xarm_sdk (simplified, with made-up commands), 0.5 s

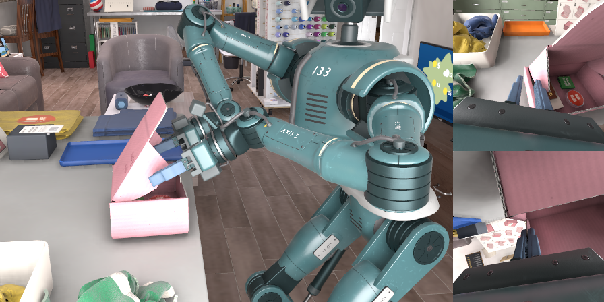R 489 -70 109, 93 -3 -36, 5 100 4, 2. L 496 168 136, 85 -24 -48, -36 -92 -16, 24. Base. Camera 599 1064 485, -24 -92 -32, -97 25 0
right.set_servo_cartesian([489.2, -69.7, 109.0, 173.4, 68.5, 170.8])
right.set_gripper_position(18)
left.set_servo_cartesian([496.5, 167.7, 135.5, -161.1, -59.7, -37.5])
left.set_gripper_position(185)
base.move(0.0, 0.0, 0.0)

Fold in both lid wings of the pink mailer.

right.set_servo_cartesian([487.0, -68.2, 102.7, 177.4, 68.4, 174.2])
right.set_gripper_position(31)
left.set_servo_cartesian([525.1, 226.9, 181.3, -154.7, -47.0, -53.5])
left.set_gripper_position(538)
